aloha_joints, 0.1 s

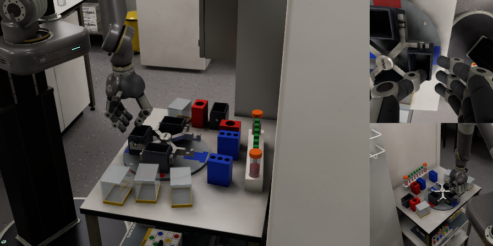R joints -34 33 -29 134 44 34 104, 416 79 952, -6 12 -99, -89 -45 0, 16, tips 0 -21 176, 30 18 178, 0 19 178, -30 18 178. Torso joints 886. Base. Camera 1343 -735 1637, -57 65 -50, 76 65 -2
[-0.597, 0.571, -0.513, 2.340, 0.761, 0.592, 1.824, 0.11, 0.000, -0.021, 0.176, 0.030, 0.018, 0.178, 0.000, 0.019, 0.178, -0.030, 0.018, 0.178, 0.886, 0.000, 0.000, 0.000]

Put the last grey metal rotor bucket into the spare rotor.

[-0.617, 0.572, -0.517, 2.329, 0.744, 0.602, 1.837, 0.12, 0.000, -0.023, 0.176, 0.030, 0.021, 0.178, 0.000, 0.021, 0.178, -0.030, 0.021, 0.178, 0.886, 0.000, 0.000, 0.000]
